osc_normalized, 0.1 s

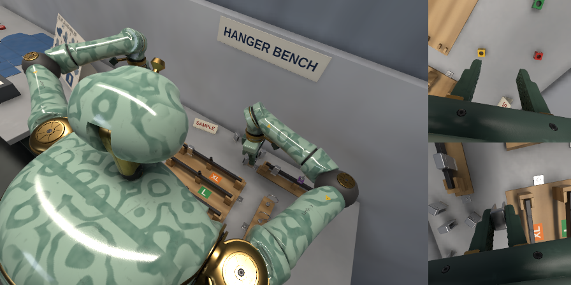R 492 -149 153, 2 -25 -97, -100 -3 -1, 17. L 463 398 211, 0 0 -100, 91 40 0, 50. Base. Camera 1 -184 751, 59 26 -76, 54 -83 14

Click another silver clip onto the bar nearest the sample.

[-0.086, 0.080, -0.044, 0.002, 0.009, -0.008, 1.00, 0.000, 0.000, 0.000, 0.000, 0.000, 0.000, 0.09, 0.000, 0.000, 0.000]
